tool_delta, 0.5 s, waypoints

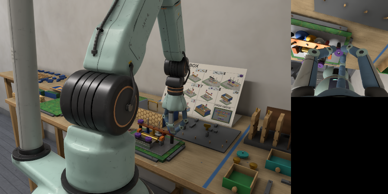R 113 390 810, 0 100 1, 58 0 -81, 18, tips 0 -18 146, 14 4 145, -9 17 146. Base. Camera 466, 0 30 95, 100 -1 0

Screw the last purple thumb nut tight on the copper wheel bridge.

R497500500500500500507t500498500i502502499m495501500 B500500500
